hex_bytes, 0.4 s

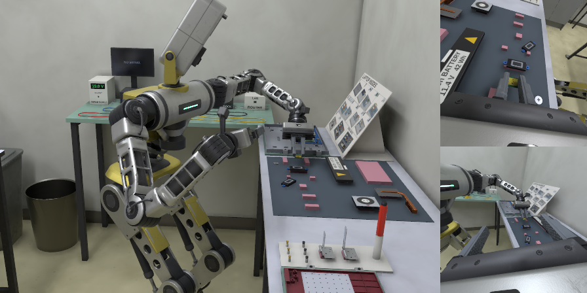R 73 407 1309, 38 8 92, 87 -36 -32, 110. L 293 560 1596, -5 60 -80, -100 0 6, 20. Base. Camera 1415, 1 32 95, 100 -2 0

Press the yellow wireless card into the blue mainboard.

80080080080080080000052D78B41E800800800DAC800800800
